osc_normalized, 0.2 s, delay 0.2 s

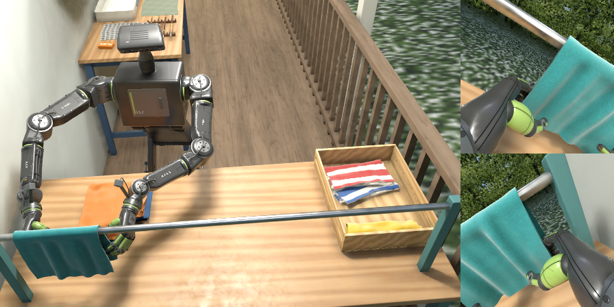R 776 -223 1017, 44 82 -37, 89 -45 6, 34, tips 15 22 124, 21 71 125, 4 71 125, -12 72 121, -28 74 109. L 760 -49 1012, 55 -74 -38, -81 -58 -5, 35, tips 15 -22 124, 21 -71 125, 4 -72 126, -13 -71 121, -28 -74 109. Base. Camera 1561 425 2119, -75 -5 -66, -3 100 -3

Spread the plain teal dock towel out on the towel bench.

[-0.035, -0.001, -0.059, 0.011, 0.025, 0.013, 0.30, 0.000, 0.000, 0.000, 0.000, 0.000, 0.000, 0.000, 0.000, 0.000, 0.000, 0.000, 0.000, 0.000, 0.000, 0.000, -0.030, -0.004, -0.058, -0.009, 0.009, 0.002, 0.27, 0.000, 0.000, 0.000, 0.000, 0.000, 0.000, 0.000, 0.000, 0.000, 0.000, 0.000, 0.000, 0.000, 0.000, 0.000, 0.000, 0.000, 0.000]
